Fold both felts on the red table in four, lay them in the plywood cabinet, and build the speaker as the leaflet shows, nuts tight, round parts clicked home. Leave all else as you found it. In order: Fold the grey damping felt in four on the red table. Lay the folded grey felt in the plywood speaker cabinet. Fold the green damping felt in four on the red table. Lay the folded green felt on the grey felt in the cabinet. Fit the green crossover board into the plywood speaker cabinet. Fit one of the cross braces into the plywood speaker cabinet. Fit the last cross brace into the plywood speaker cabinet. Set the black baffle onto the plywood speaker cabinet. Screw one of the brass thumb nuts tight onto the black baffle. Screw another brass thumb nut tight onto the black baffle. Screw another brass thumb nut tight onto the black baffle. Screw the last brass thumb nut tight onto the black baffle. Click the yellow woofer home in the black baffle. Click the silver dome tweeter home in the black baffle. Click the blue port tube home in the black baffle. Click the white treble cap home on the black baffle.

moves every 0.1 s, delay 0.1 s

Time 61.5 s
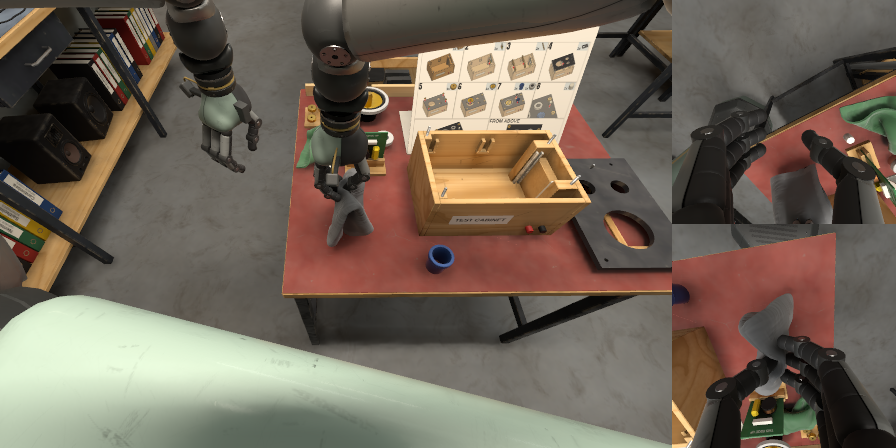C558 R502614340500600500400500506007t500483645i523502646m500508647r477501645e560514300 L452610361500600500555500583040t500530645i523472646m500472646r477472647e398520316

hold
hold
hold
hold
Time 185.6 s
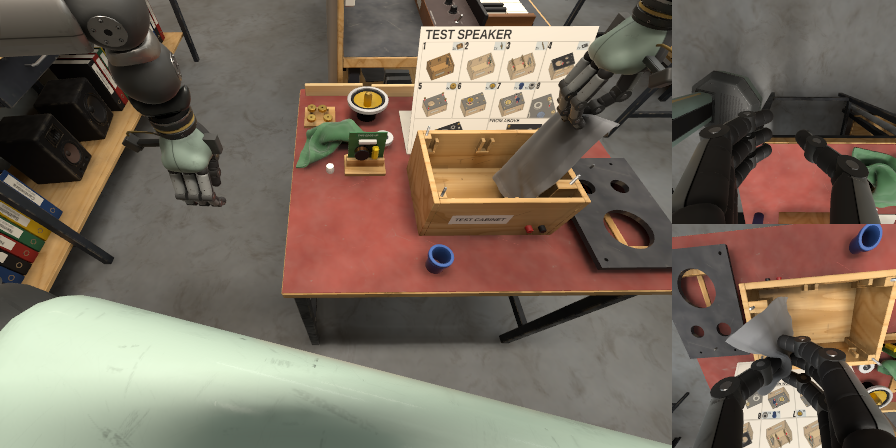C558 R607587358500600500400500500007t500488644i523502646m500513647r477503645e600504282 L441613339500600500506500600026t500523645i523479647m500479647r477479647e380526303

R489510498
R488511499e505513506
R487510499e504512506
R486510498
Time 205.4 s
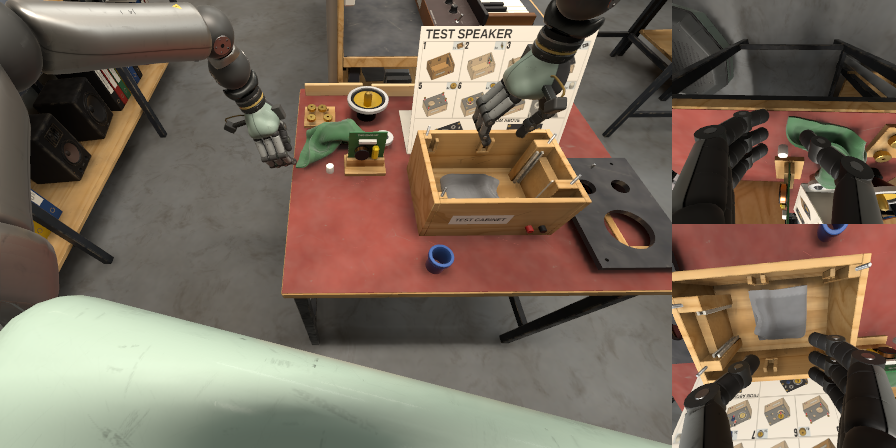C558 R582600363500600500400500500056t500462645i523536647m500536647r477536647e598515290 L469637387534594498506500600035t500527645i523474647m500474647r477474647e407541328

hold
hold
hold
L502500498500497500500t500496500i500504500m500504500r500504500
L503502498500494501500t500497499i500502499m500502499r500502499
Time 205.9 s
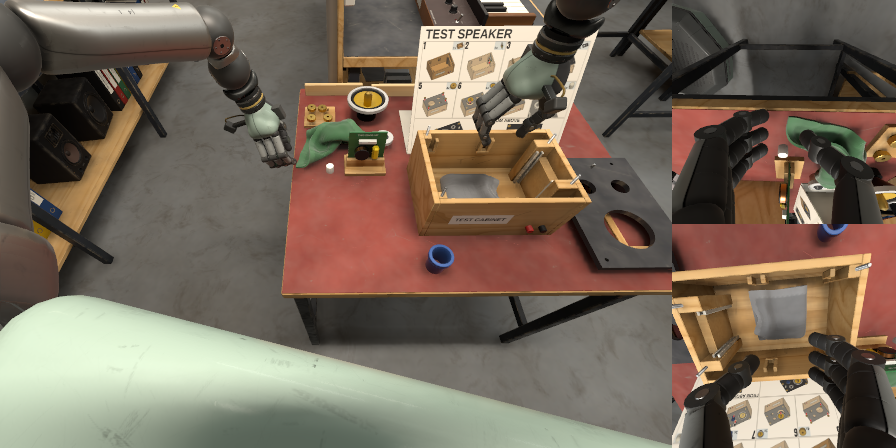C558 R582600363500600500400500500056t500462645i523536647m500536647r477536647e598515290 L468636387534594498506500600035t500527645i523474647m500474647r477474647e407541328

L505504497499492503500t500490498i500505499m500505499r500505499
L506506497499489504500t500498500i500502500m500502500r500503500
L507506497500488504500t500495499i500502500m500502500r500503500
L507506497500488504500t500489497i500506499m500507499r500507499
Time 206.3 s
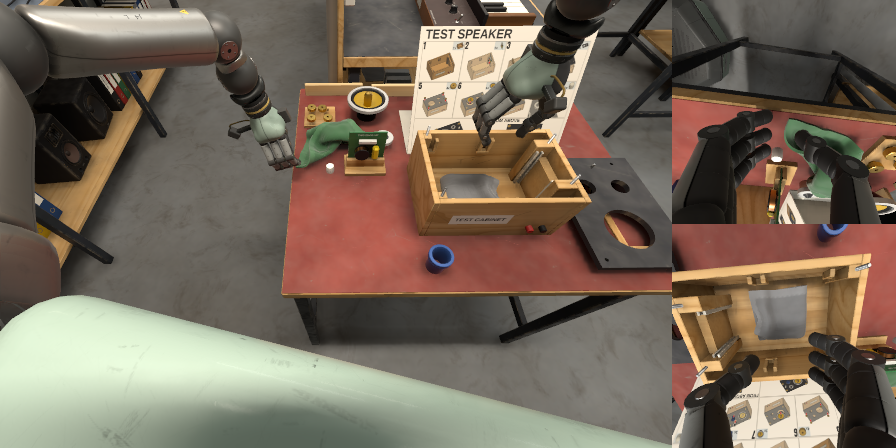C558 R582600363500600500400500500056t500462645i523536647m500536647r477536647e598515290 L470639387530596501491501600025t500522644i523478646m500478646r477479646e408543328

L507505497499488504500t500499500i500500501m500501500r500501500
L507505497499488504500t500504502i500499501m500499501r500498501
L507505498500488504500m500497501
L507505498500488504500t500504501r500498500
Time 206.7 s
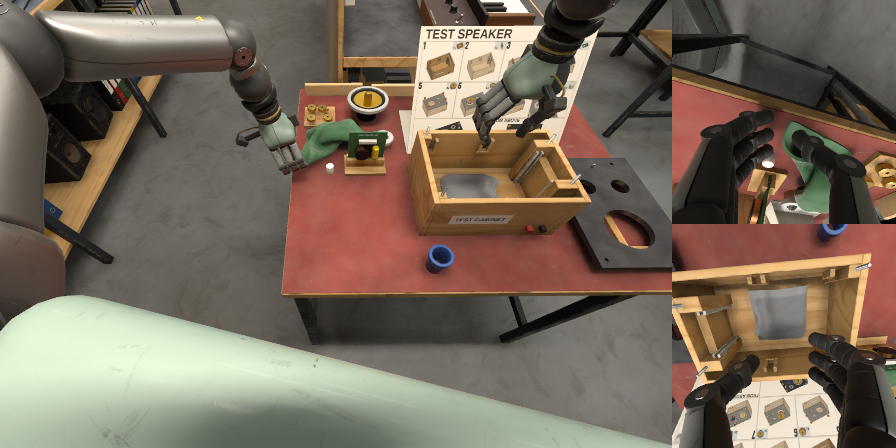C558 R582600363500600500400500500056t500462645i523536647m500536647r477536647e598515290 L473642386523597505473501596022t500520644i523480647m500480646r477480647e411544329

L507505498499488504500t500502500
L507505498499489504500
L506505499500492503500
L506505500
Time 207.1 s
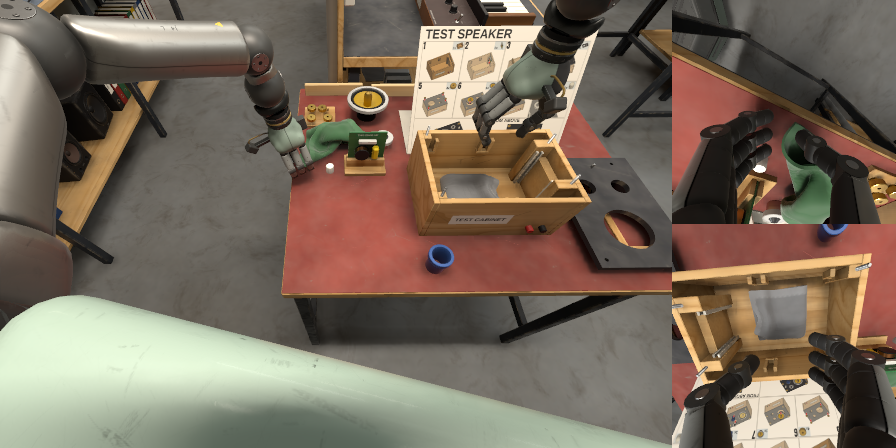C558 R582600363500600500400500500056t500462645i523536647m500536647r477536647e598515290 L476645386516598507457501590026t500522645i523479647m500479647r477479646e415546331

L506505501
L506504502500500500500
L506502503
L507500503
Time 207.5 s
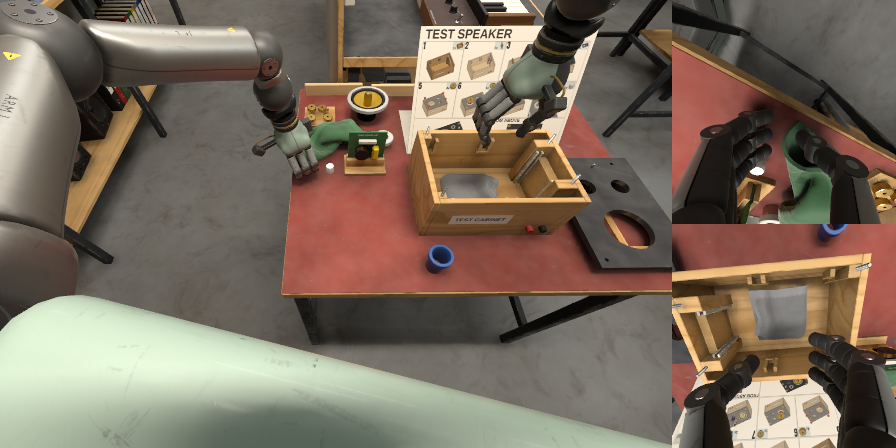C558 R582600363500600500400500500056t500462645i523536647m500536647r477536647e598515290 L479647387516599507456500590026t500523645i523479647m500479647r477479646e419547332

R500499499 L508500502
L508500502i500499500
L507500503
L507500503e512499503
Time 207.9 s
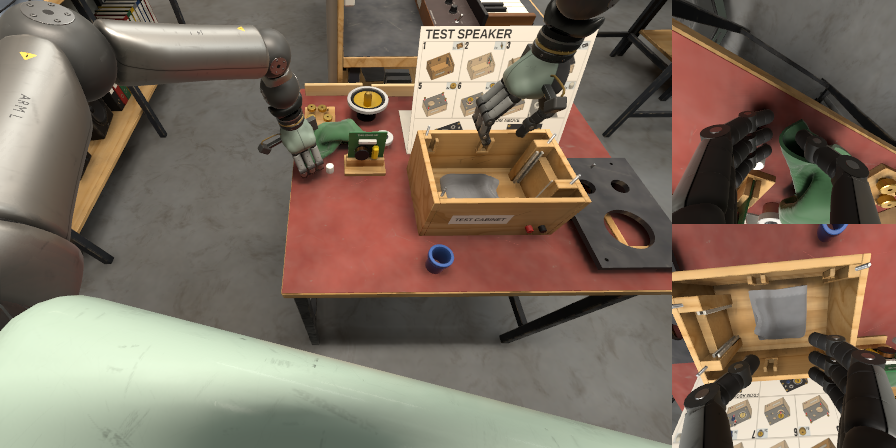C558 R582600363500600500400500500056t500462645i523536647m500536647r477536647e598515290 L482647389515599507456500590026t500523645i523480646m500479647r477479646e422548334

L507500502
L505500502i500498501
L503500500i500498501
hold
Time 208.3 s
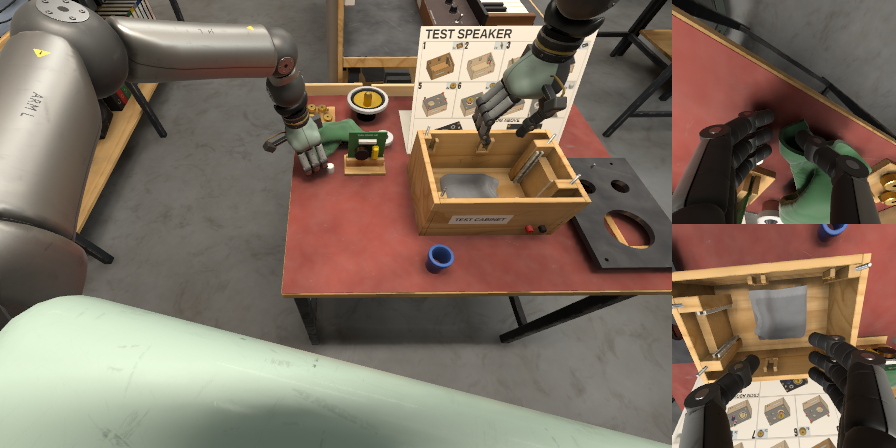C558 R582600363500600500400500500056t500462645i523536647m500536647r477536647e598515290 L484647390515599507456500590026t500523645i523480646m500479647r477479646e426547334

Li500497501
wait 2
L500498499
L500497500
L501497500
R500499498 L502497500i500501500
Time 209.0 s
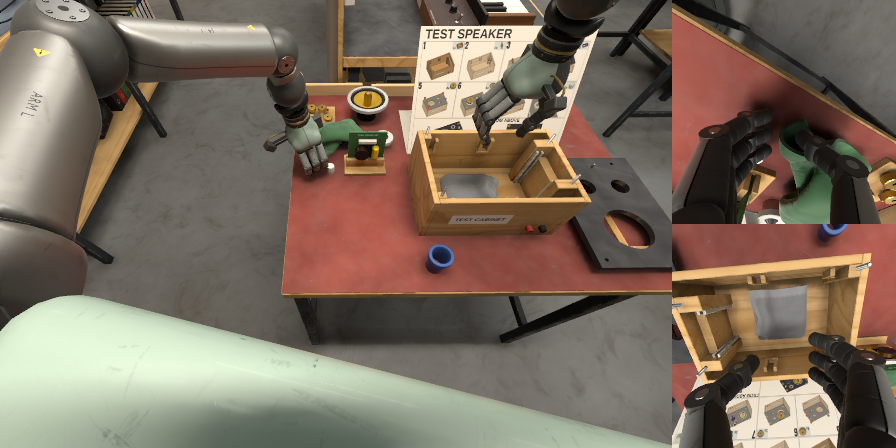C558 R582600363500600500400500500056t500462645i523536647m500536647r477536647e598515290 L484647390515599507456500590026t500523645i523478647m500479647r477479646e426547334

L504498501
L505499501
L505499501
L504499500
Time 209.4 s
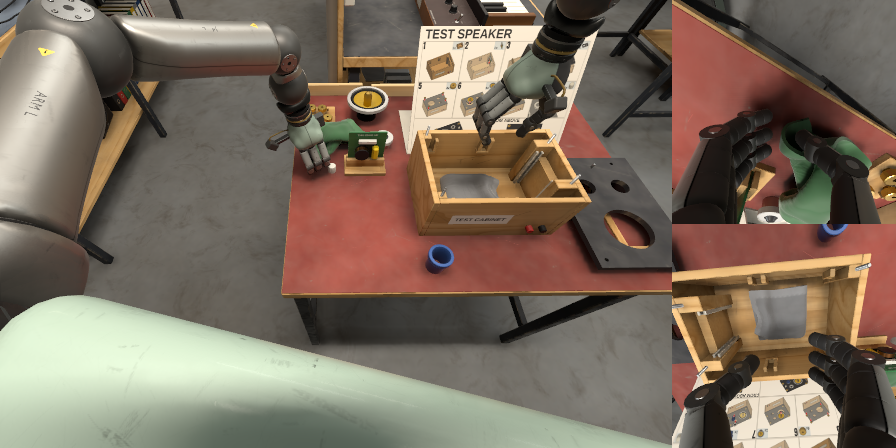C558 R582600363500600500400500500056t500462645i523536647m500536647r477536647e598515290 L486646391516599507456500590026t500523645i523478647m500479647r477479646e427547335

hold
hold
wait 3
L499499499
hold
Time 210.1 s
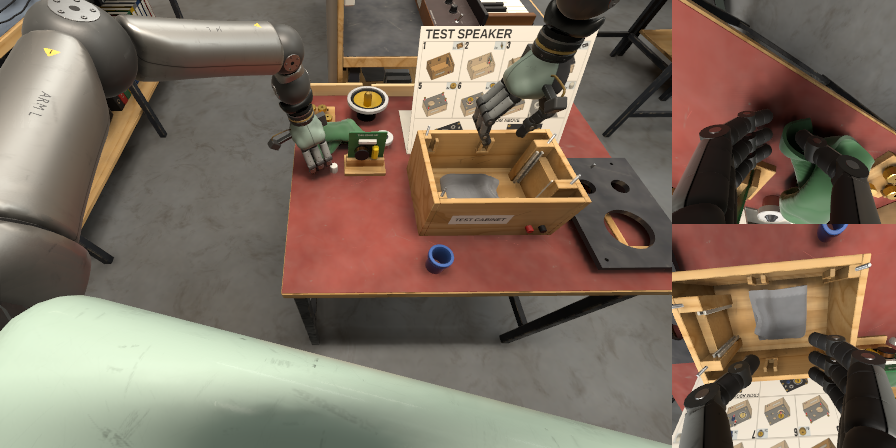C558 R582600363500600500400500500056t500462645i523536647m500536647r477536647e598515290 L487646391516598507456500590026t500523645i523478647m500479647r477479646e428547335

hold
hold
L500500498t500497500i500504500m500504500r500503500
Lt500495500i500506500m500505500r500504500
L500500498i500506500m500505500r500504500
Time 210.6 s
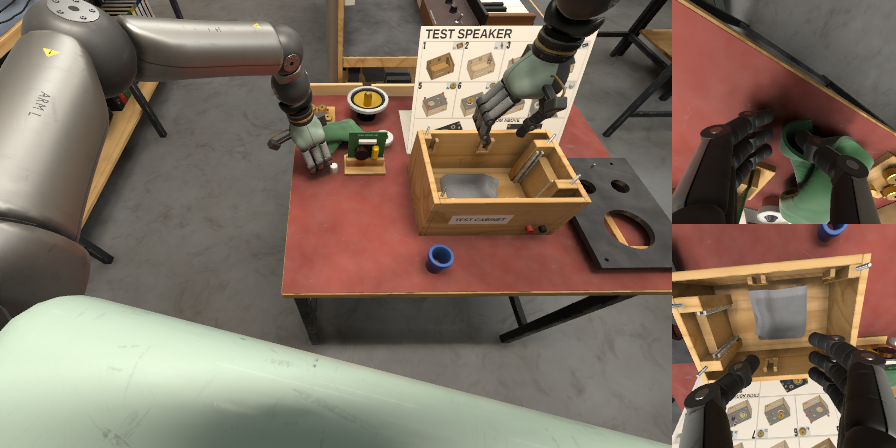C558 R582600363500600500400500500056t500462645i523536647m500536647r477536647e598515290 L487646391516599507456500590023t500521645i523480647m500481647r477480646e428547335

Lt500495500i500506500m500505500r500504500
Lt500495500i500506500m500505500r500504500
Lt500495500i500506500m500505500r500504500
Lt500495500i500506500m500505500r500504500
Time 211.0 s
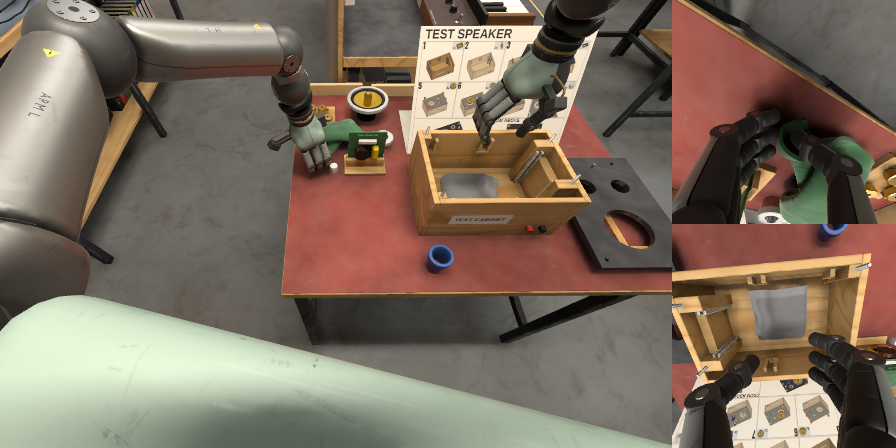C558 R582600363500600500400500500056t500462645i523536647m500536647r477536647e598515290 L487647391516598507456500590011t500516645i523487647m500487647r477485646e428547335

Lt500495500i500506500m500505500r500504500
Lt500495500i500506499m500506499r500504500
Lt500495500i500506499m500506499r500505500
Lt500495500i500506500m500506500r500505500
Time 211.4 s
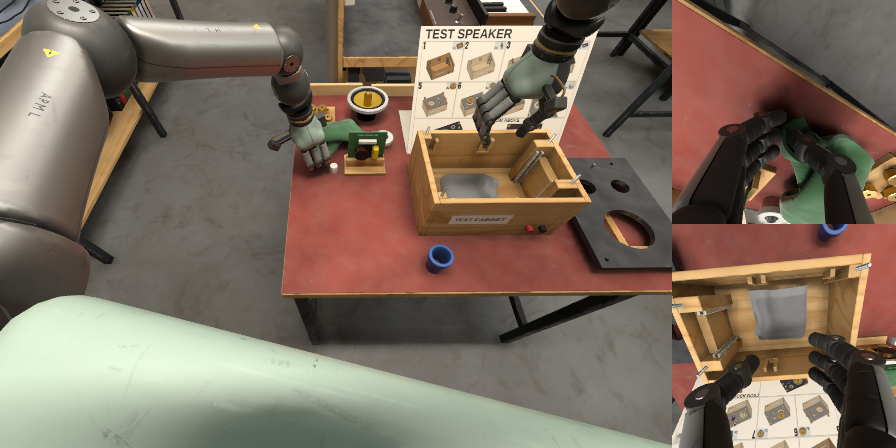C558 R582600363500600500400500500056t500462645i523536647m500536647r477536647e598515290 L487647391516599507456500590002t500511645i523494647m500492647r477490646e428547335

Lt500494500i500505500r500505500
Lt500498499m500502499r500505500
Lr500505500
Lr500505500
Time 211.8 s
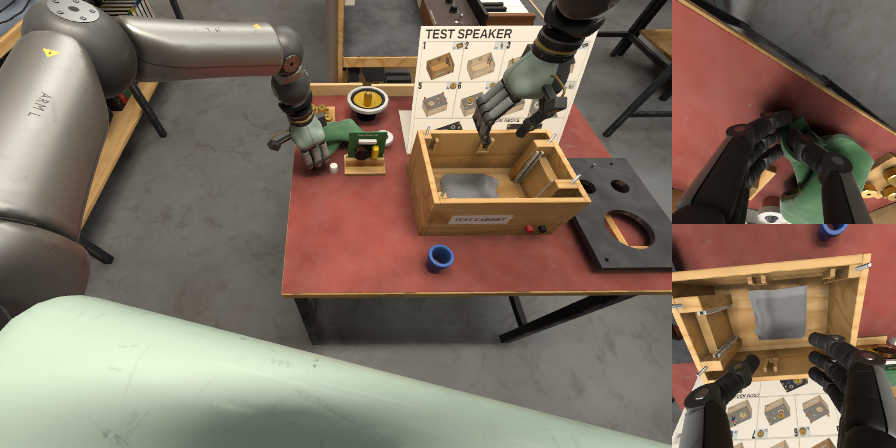C558 R582600363500600500400500500056t500462645i523536647m500536647r477536647e598515290 L487646391516598507456500590002t500511646i523500647m500491648r477495647e428547335

Lt500492497i500502499m500507498r500501499
Lt500484493i500506497m500511496r500504497
L500498499t500478488i500509495m500515494r500507495
L500496501t500478488i500509495m500516493r500507496
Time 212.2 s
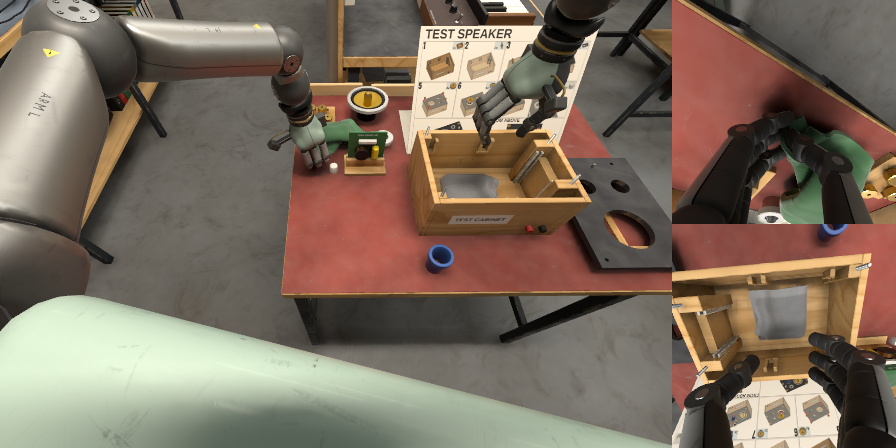C558 R582600363500600500400500500056t500462645i523536647m500536647r477536647e598515290 L487647391516599507456500590000t500508645i523503645m500491648r477499645e428547335

L500492502i500505497
L500489503i500502499
L500486504
L500485505
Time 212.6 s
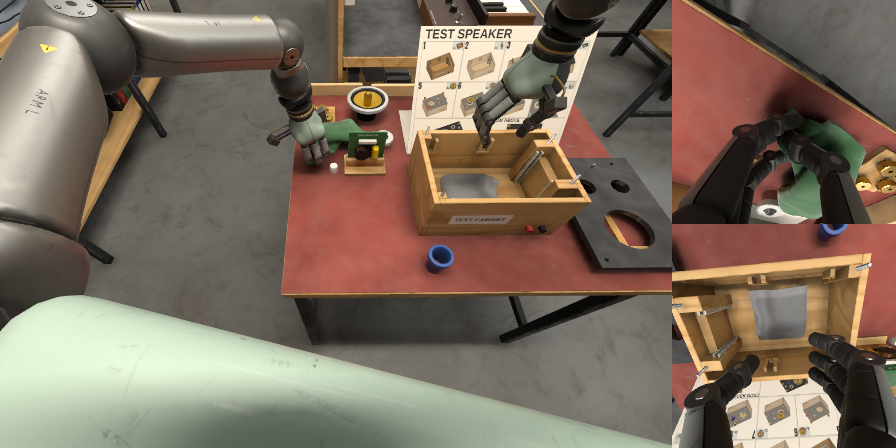C558 R582600363500600500400500500056t500462645i523536647m500536647r477536647e598515290 L487643393516598507456500590000t500505644i523510641m500489648r477505642e429546335

L500484505
L500485503
L500485503
L500484504
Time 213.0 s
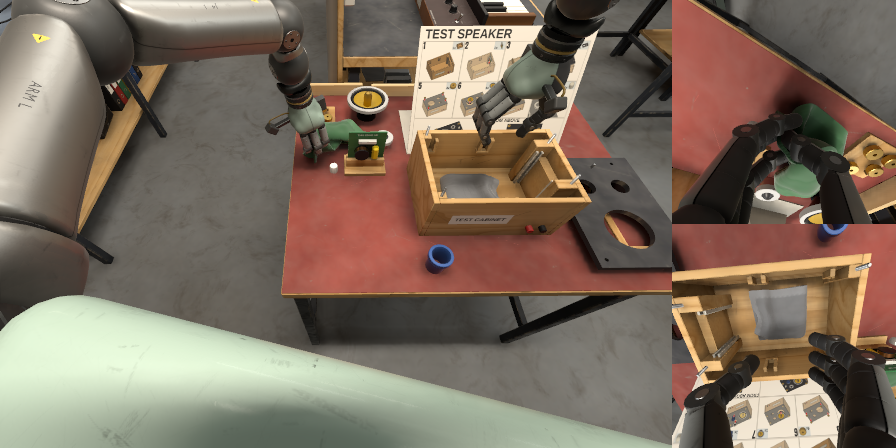C558 R582600363500600500400500500056t500462645i523536647m500536647r477536647e598515290 L487637395516598507456500590000t500505644i523510641m500489648r477505642e430543335

L501483504
L500483503
L500483503
L500483502502501501500
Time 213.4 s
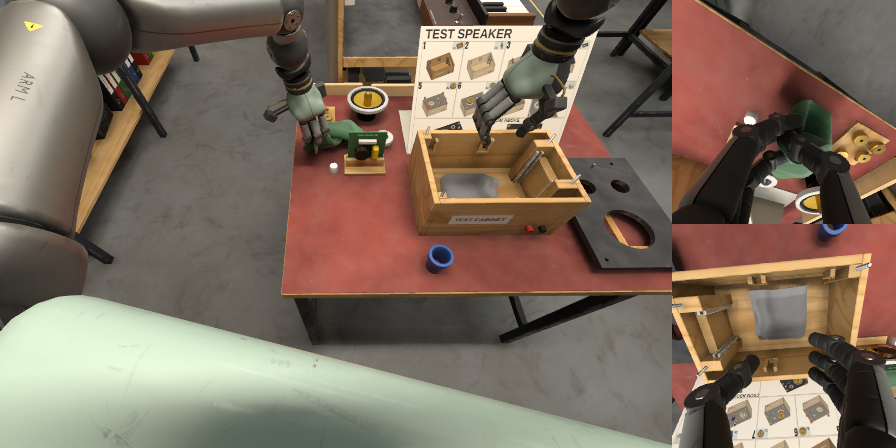C558 R582600363500600500400500500056t500462645i523536647m500536647r477536647e598515290 L487630397516598507456500590000t500505644i523510641m500489648r477505642e431540334

L500483501503502502500
L500482502504503502500
L500481502505504501500
L500481502505504501500
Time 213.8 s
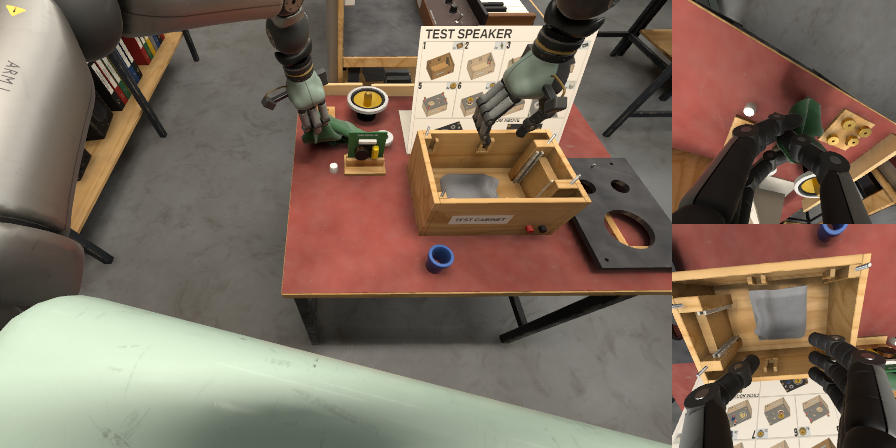C558 R582600363500600500400500500056t500462645i523536647m500536647r477536647e598515290 L487623398514598512459495591000t500505644i523510641m500489648r477505642e431536334

L500481502505504502500
L501481501505504502500
L501480501505503502500e502487497
L501479501505503501500
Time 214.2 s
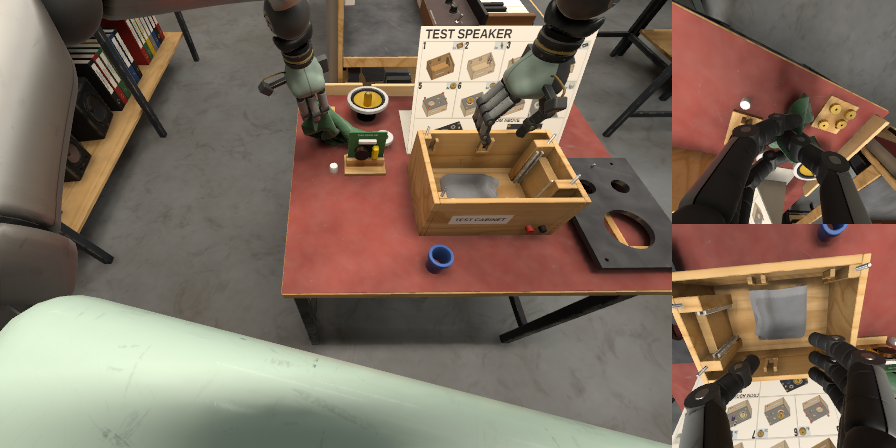C558 R582600363500600500400500500056t500462645i523536647m500536647r477536647e598515290 L487615400512598518465487593000t500505644i523510641m500489648r477505642e429531332

L501479501504504501500
L500479501504504502500
L501479501505504502500
L501478501505504502500
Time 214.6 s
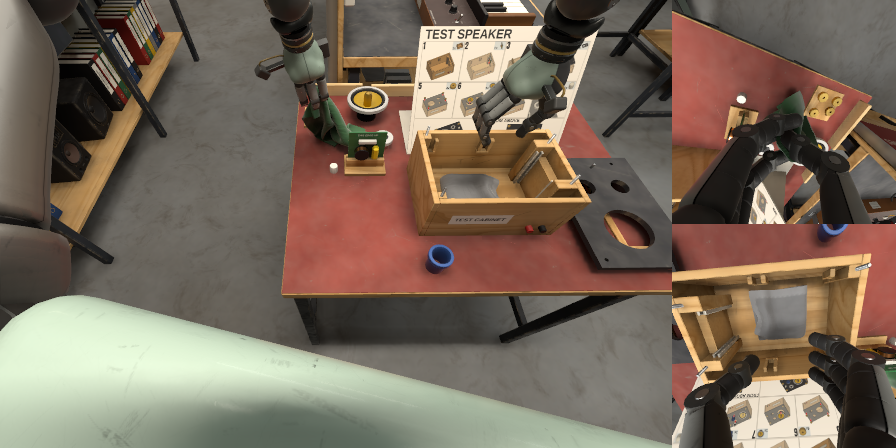C558 R582600363500600500400500500056t500462645i523536647m500536647r477536647e598515290 L488606401511596524470480593000t500504644i523510641m500489648r477505642e429525331

L500478501505504502500
L501478500505504501500
L501480500504503501500
L500483500504502501500
